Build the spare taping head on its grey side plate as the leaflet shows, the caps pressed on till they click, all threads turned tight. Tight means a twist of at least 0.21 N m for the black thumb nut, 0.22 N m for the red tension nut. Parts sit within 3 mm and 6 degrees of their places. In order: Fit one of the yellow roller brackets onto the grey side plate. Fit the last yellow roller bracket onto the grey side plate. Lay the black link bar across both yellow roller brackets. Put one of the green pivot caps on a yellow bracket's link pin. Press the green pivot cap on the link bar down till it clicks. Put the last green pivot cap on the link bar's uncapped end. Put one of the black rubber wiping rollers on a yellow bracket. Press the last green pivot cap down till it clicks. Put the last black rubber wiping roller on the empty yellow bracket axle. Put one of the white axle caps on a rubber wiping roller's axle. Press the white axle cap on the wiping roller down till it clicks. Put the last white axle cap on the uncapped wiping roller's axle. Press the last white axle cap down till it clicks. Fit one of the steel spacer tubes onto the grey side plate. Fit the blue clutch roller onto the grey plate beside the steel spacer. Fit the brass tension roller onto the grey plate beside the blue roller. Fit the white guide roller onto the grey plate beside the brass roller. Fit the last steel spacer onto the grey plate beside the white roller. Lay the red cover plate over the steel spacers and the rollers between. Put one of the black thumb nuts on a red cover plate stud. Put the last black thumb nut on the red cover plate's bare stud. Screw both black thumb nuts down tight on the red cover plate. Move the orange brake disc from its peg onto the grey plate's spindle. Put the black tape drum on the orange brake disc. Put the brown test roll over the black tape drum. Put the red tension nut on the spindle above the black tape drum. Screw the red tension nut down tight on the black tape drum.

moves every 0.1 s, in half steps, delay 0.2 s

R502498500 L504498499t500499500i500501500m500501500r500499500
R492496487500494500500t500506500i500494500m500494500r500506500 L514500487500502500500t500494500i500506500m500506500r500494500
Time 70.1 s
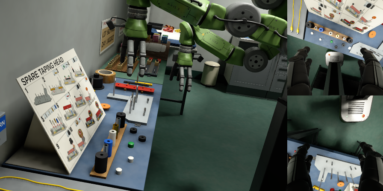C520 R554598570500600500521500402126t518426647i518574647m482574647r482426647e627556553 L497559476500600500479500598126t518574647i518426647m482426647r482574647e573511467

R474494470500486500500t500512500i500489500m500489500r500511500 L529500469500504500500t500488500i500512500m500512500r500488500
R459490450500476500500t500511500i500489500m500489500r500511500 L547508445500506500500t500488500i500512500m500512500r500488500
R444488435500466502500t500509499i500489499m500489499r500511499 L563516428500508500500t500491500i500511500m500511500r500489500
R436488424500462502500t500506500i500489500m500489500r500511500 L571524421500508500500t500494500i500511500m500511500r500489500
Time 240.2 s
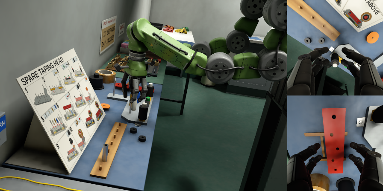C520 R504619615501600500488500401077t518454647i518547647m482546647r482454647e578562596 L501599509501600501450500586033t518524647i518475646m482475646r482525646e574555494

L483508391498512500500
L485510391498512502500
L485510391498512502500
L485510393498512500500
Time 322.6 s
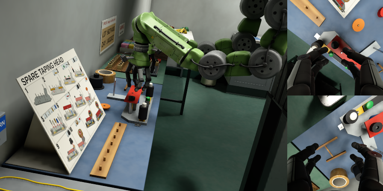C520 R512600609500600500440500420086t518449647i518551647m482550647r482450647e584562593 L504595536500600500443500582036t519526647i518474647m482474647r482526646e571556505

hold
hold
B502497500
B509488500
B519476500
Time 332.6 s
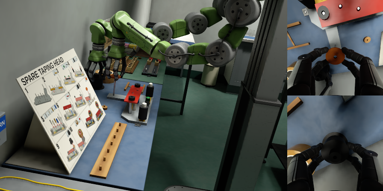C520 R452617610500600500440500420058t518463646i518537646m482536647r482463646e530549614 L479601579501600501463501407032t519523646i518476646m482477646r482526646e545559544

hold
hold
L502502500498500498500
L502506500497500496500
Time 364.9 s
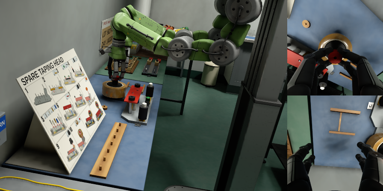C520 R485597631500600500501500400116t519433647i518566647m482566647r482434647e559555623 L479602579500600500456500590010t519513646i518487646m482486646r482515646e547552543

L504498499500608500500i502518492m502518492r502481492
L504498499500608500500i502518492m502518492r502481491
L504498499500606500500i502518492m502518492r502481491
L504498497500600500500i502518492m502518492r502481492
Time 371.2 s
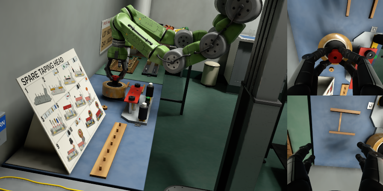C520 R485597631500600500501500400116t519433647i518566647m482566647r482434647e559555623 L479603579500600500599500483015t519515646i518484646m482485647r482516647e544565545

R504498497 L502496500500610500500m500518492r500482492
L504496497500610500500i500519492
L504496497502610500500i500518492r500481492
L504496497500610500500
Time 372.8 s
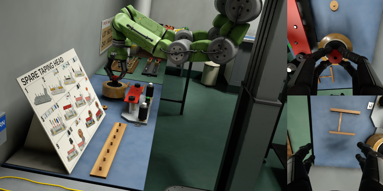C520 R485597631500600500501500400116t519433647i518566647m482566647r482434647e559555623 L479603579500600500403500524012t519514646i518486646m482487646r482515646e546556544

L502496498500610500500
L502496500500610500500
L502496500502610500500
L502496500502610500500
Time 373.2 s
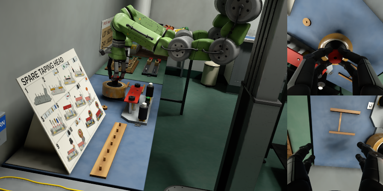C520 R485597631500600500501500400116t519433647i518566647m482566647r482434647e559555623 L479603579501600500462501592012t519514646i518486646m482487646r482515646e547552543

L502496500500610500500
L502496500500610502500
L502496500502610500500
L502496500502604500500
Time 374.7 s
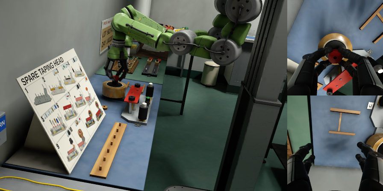C520 R485597631500600500501500400116t519433647i518566647m482566647r482434647e559555623 L479603579500600500586500552015t519515646i518484647m482485646r482516646e548545543

L502498498500492500500t499506500i500494500m500494500r500506500
L502500498500454500500t499507500i500493499m500492499r500506500
L502500498500414500500m500492499
L502498500500394500500i500497500m500496500
L502498500500390500500
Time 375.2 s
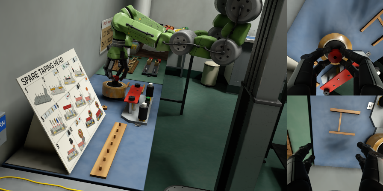C520 R485597631500600500501500400116t519433647i518566647m482566647r482434647e559555623 L479603579500600500582500558022t519519646i518481647m482482647r482520646e547546543

L502498498500390500500t500500501
L502498498500390500500
L504500497500390500500
L504500499500390500500
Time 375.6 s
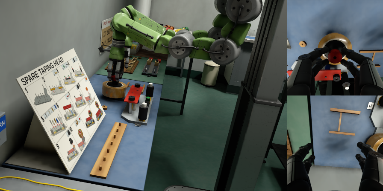C520 R485597631500600500501500400116t519433647i518566647m482566647r482434647e559555623 L479603579501600500517500599031t518523646i518476646m482476646r482523646e547550543

L502498500498390500500
L502498500498392500500
L502498498500390500500
L502498498500390500500
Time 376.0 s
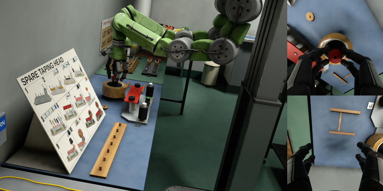C520 R485597631500600500501500400116t519433647i518566647m482566647r482434647e559555623 L479603579500600500431500572031t518523647i518476647m482476646r482523646e546554543

L502498498500392500500
L502498500500392500500
L502500500500390500500
L502500500500390500500
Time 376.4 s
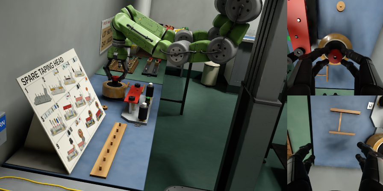C520 R485597631500600500501500400116t519433647i518566647m482566647r482434647e559555623 L479603579500600500400500508031t518523647i518476647m482476646r482523646e546557544

L504498499500390500500
L504498497500390500500
L502498498500390500500
L502498498500390500500
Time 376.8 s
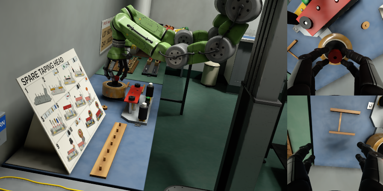C520 R485597631500600500501500400116t519433647i518566647m482566647r482434647e559555623 L479603579500600500427500432031t518523647i518476647m482476646r482523646e545560544

L502498500500390500500
L502498500500392500500
L502498498500392500500
L502498498500390500500
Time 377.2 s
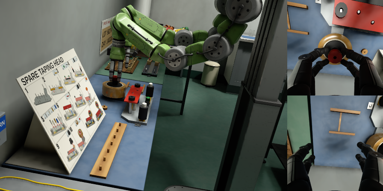C520 R485597631500600500501500400116t519433647i518566647m482566647r482434647e559555623 L479603579500600500511500401031t518523647i518476647m482476646r482523646e544563545

L502498498500390500500
L504498497500390500500
L504498497500390500500
L502498500500390500500
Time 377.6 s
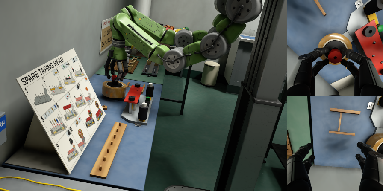C520 R485597631500600500501500400116t519433647i518566647m482566647r482434647e559555623 L479603579500600500581500441031t518523647i518476647m482476646r482523646e544565545

L502498500500390500500
L502498498500398502500
L504498497500438502500
L504498499500478500500
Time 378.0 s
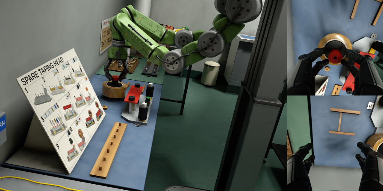C520 R485597631500600500501500400116t519433647i518566647m482566647r482434647e559555623 L479603579501600500598499520031t518523647i518476647m482476646r482523646e543567545

hold
hold
Lt500496499i500503500m500502500r500498500
L502498498500502500500t500494499i500505500m500504500r500496500
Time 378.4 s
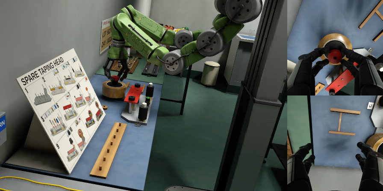C520 R485597631500600500501500400116t519433647i518566647m482566647r482434647e559555623 L479603579500600500588500547031t518523647i518476647m482476646r482523646e543567545

Lt500494500m500504500r500496500
Lt500496500i500505500m500504500r500496500
L504498497t500496500i500505500m500504500r500496500
L504498497500508500500t500495500i500505500m500504500r500496500
L504498497500546500500t500501500i500505500m500504500r500496500
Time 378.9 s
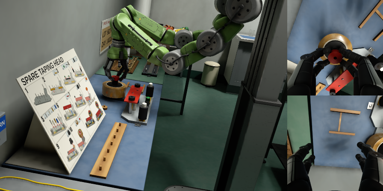C520 R485597631500600500501500400116t519433647i518566647m482566647r482434647e559555623 L479603579500600500589500546020t518517647i518481647m482480646r482520646e543567545

L502498498500586500500t500501500i500500499m500501500r500500501
L502498498502606500500t500495498i500508497m500506498r500493498
L504498497502610500500t500488496i500515494m500513495r500485494
L504498497500608502500t500484493i500520491m500518492r500479490
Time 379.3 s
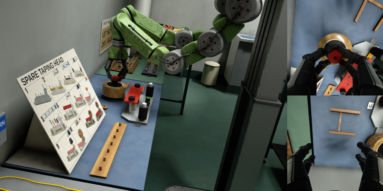C520 R485597631500600500501500400116t519433647i518566647m482566647r482434647e559555623 L479603579500600500599500514017t518517647i518483647m482483647r482518647e543567545

L502498498500608502500t500487494i500520491r500481491
L502496498500610500500r500482492
L502496498500610500500
L502496498500608500500i500519492
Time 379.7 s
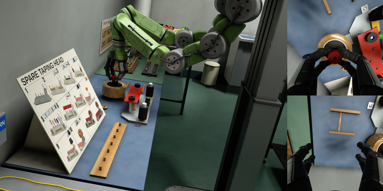C520 R485597631500600500501500400116t519433647i518566647m482566647r482434647e559555623 L479603579500600500578500437011t519512645i518485646m482486645r482515646e544566545

L502496498500608500500
L502496498500610500500
L502496498500610502500
L502496498500608502500
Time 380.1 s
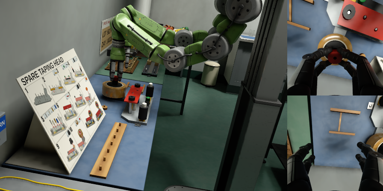C520 R485597631500600500501500400116t519433647i518566647m482566647r482434647e559555623 L479603579501600500507500400011t519512645i518485646m482486645r482515646e544563545

L502496498500608500500
L502496500500608500500
L502496498500610500500
L502496498500610500500
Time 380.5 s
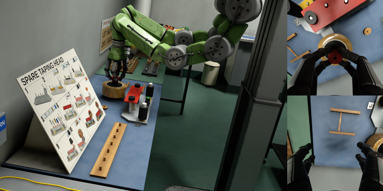C520 R485597631500600500501500400116t519433647i518566647m482566647r482434647e559555623 L479603579500600500432500427011t519512645i518485646m482486645r482515646e545561544

L502496498500608500500
L504496497502608502500
L504496497502610500500t499490496i501520492m501516494r501482492
L502496498500610500500
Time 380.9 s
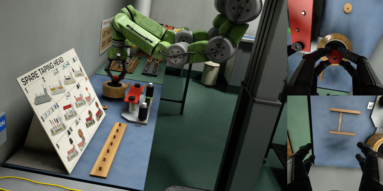C520 R485597631500600500501500400116t519433647i518566647m482566647r482434647e559555623 L479603579501600500400501500011t519512645i518485646m482486645r482515646e545558544

L502494500500608502500
L504496499500608502500i501519492m501516493r501482492
L504496497500610500500
L502496498502610500500
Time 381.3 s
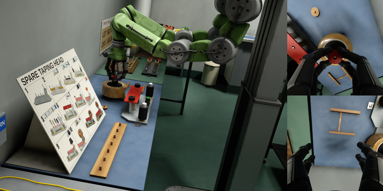C520 R485597631500600500501500400116t519433647i518566647m482566647r482434647e559555623 L479603579501600500425501566011t519512645i518485646m482486645r482515646e546555544

L502496498502608500500i501519492m501515494r501482492
L504494497500610500500
L504496497500610500500
L502496500500608500500i501519491m501515493r501481491
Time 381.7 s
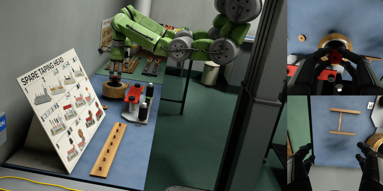C520 R485597631500600500501500400116t519433647i518566647m482566647r482434647e559555623 L479603579500600500508500600011t519512646i518486646m482486645r482515646e547552543

L504494497500600500500i501519492m501515494r501481492
L504494497502564500500i501519492m501515494r501481492
Re496502501 Lt498489495i501519491m501515493r501481491e498480500
L504496497500504500500t498492496i501516493m501512495r501484493
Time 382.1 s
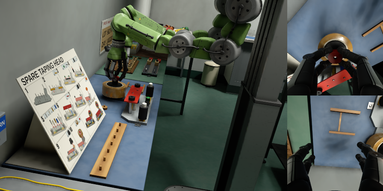C520 R485597631500600500501500400116t519433647i518566647m482566647r482434647e559555623 L479603579500600500571500570011t519512646i518486646m482486646r482515646e547548543

Lt498493497i502514494m502510496r501486494
Li502513495m502509497r502487495
L504496497500498500500t499495498i501510496m501507497r501490496
Lt500498499i500503499m500503499r500496499
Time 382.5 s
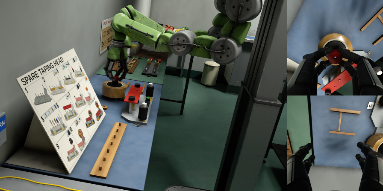C520 R485597631500600500501500400116t519433647i518566647m482566647r482434647e559556623 L479603579500600500584500555011t519513646i518486646m482486646r482515646e547546543

L504496497500498500500t500501500i500499500m500500499r500501500
Lt500501500i500499500m500499500r500501500
Lt500502500i500498500m500499500r500502500
Lt500502500i500498500m500498500r500502500
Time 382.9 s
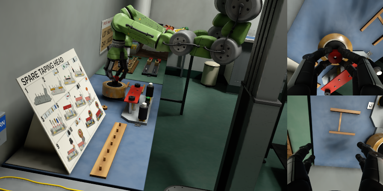C520 R485597631500600500501500400116t519433647i518566647m482566647r482434647e559556623 L479603579500600500583500556013t519514646i518485646m482485646r482516646e547546543

L502498498500492500500t500506500i500495500m500494500r500506500
L502500498500454500500t499508500i500493500m500492500r500506500
L502500500500414500500t499508500i500495500m500494501r500504500
L502498500500396500500t499503500
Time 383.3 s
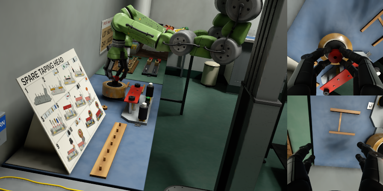C520 R485597631500600500501500400116t519433647i518566647m482566647r482434647e559556623 L479603579500600500581500558020t519517646i518482647m482482646r482519647e547546543

L502498498500392500500
L504498497500392500500
L504498499500392500500
L502500500500392500500
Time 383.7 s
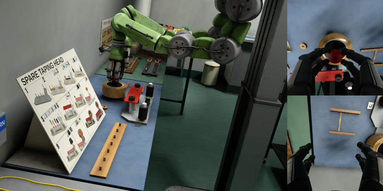C520 R485597631500600500501500400116t519433647i518566647m482566647r482434647e559556623 L479603579500600500523500597031t518524646i518477647m482476647r482523647e547549543

L502500498500394500500
L502498498500392500500
L502498500500392500500
L502498500500392500500
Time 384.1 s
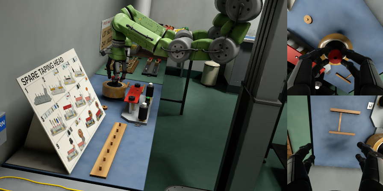C520 R485597631500600500501500400116t519433647i518566647m482566647r482434647e559556623 L479603579500600500437500578031t518523646i518477647m482476647r482523647e547553543

L504498499500392500500
L502498498500392498500
L502498498500392498500
L502500498498392500500
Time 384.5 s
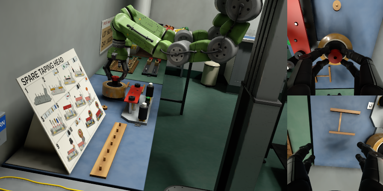C520 R485597631500600500501500400116t519433647i518566647m482566647r482434647e559556623 L479603579500600500401500517031t518523646i518477647m482476647r482523647e546557544

L502498500500394500500
L502498500500392500500
L502498498500392500500
L504498499500394500500
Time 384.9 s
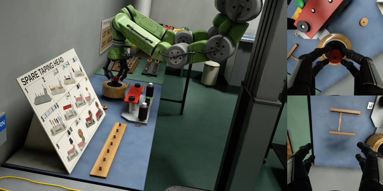C520 R485597631500600500501500400116t519433647i518566647m482566647r482434647e559556623 L479603579500600500420500440031t518523646i518477647m482476647r482523647e545559544

L504500499500392500500
L502498498500392500500
L502498498500392500500
L502498498500392500500
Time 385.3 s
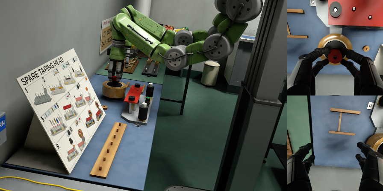C520 R485597631500600500501500400116t519433647i518566647m482566647r482434647e559556623 L479603579500600500499500400031t518523646i518477647m482476647r482523647e545562544

L504500499500394500500
L502498500500392500500
L502498498500392500500
L502498498500392500500
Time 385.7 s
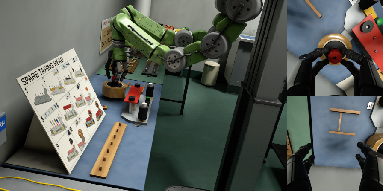C520 R485597631500600500501500400116t519433647i518566647m482566647r482434647e559556623 L479603579500600500572500431031t518523646i518477647m482476647r482523647e544564545

L502498498500392500500
L504498499500392500500
L504498497500400500500
L504498497500438500500
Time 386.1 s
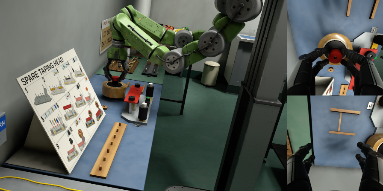C520 R485597631500600500501500400116t519433647i518566647m482566647r482434647e559556623 L479603579500600500600500505031t518523646i518477647m482476647r482523647e543566545

L502496498500478502500
hold
hold
L502500500500502500500t500498500i500503500m500503500r500497500
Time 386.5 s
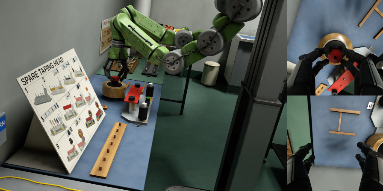C520 R485597631500600500501500400116t519433647i518566647m482566647r482434647e559556623 L479603579500600500591500542031t518523646i518477647m482476647r482523647e543567545

Lt500496500i500505500m500506500r500495500
L504498499500502500500i500505500
Lt500496501i500505500m500506500r500495500
Lt500496501i500505500m500506500r500495500
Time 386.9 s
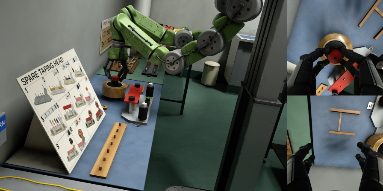C520 R485597631500600500501500400116t519433647i518566647m482566647r482434647e559556623 L479603579500600500591500542027t518522646i518479647m482478647r482521647e543567545

L502498498500508500500t500496500i500501500m500501500r500495500
L502498498500546500500i500504498m500505498r500496498
L502500498500586500500t500493496i500512495m500512495r500488495
L502500498500604500500t500488495i500520492m500519492r500481492
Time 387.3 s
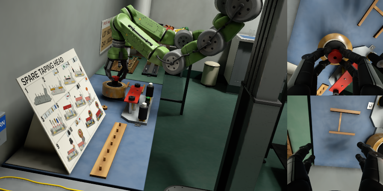C520 R485597631500600500501500400116t519433647i518566647m482566647r482434647e559555623 L479603579500600500592500539020t518518647i518482647m482482647r482518647e544567545

L502498500500608500500t500487494i500520491m500520491r500480491
L502496500502608500500i500519492r500481492
L504496499502608500500
L504496499500608500500
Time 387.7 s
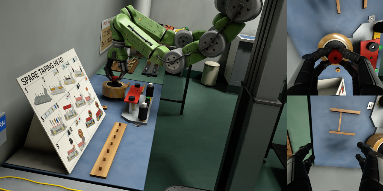C520 R485597631500600500501500400116t519433647i518566647m482566647r482434647e559556623 L479604579500600500591500459014t519515645i518485646m482487645r482516646e544566545

L504496499500608500500
L504496499500608500500
L504496497500608500500
L504496497500608500500
